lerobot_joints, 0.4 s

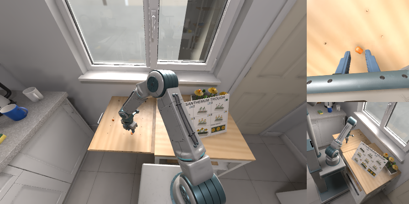R joints -23 50 27 106 -39 34 106, 421 344 23, 0 0 -100, -50 -86 0, 32. Torso joints 535. Base. Head 3 46. Camera 4 154 768, 70 3 -72, 5 -100 0
{"j1.pos": -22.9, "j2.pos": 50.4, "j3.pos": 27.1, "j4.pos": 105.7, "j5.pos": -39.3, "j6.pos": 33.5, "j7.pos": 105.6, "grip.pos": 29, "t1.pos": 535.2, "forward.pos": 0.0, "left.pos": 0.0, "turn_left.pos": 0.0, "pan.pos": 2.8, "tilt.pos": 45.7}

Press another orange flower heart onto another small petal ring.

{"j1.pos": -15.4, "j2.pos": 54.7, "j3.pos": 35.7, "j4.pos": 102.8, "j5.pos": -41.0, "j6.pos": 39.5, "j7.pos": 83.9, "grip.pos": 29, "t1.pos": 536.7, "forward.pos": 0.0, "left.pos": 0.0, "turn_left.pos": 0.0, "pan.pos": 2.8, "tilt.pos": 45.7}
